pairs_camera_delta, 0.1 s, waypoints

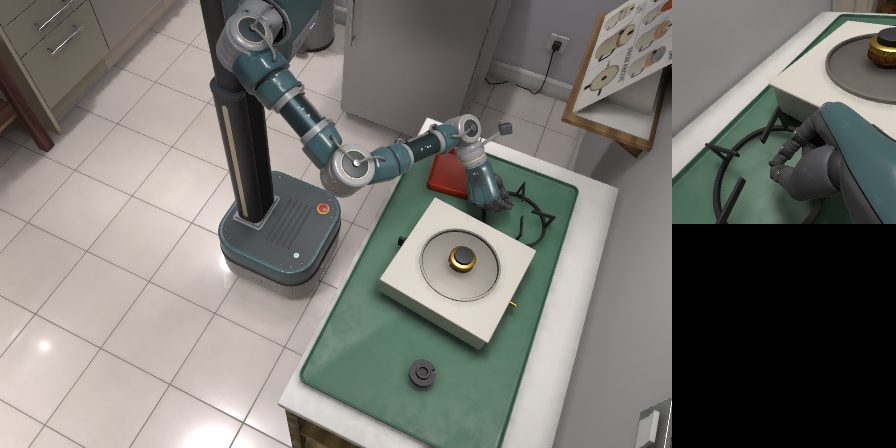R 424 -47 1383, 68 43 60, -14 87 -47, 0, tips 15 38 124, 17 50 124, 6 45 63, -10 43 56, -22 42 51. Base. Camera 1216, 3 -52 -85

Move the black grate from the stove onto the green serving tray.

position x=-1 y=-1 z=-1 rotation rx=-0.1 ry=-0.1 rz=+0.3 thumb thumb_x=+8 thumb_y=+39 thumb_z=-23 index index_x=+7 index_y=-33 index_z=-22 middle middle_x=+0 middle_y=+0 middle_z=+0 ring ring_x=+0 ring_y=+0 ring_z=+0 little little_x=+1 little_y=-1 little_z=+0 | base forward=+0 left=+1 turn_left=+0.0
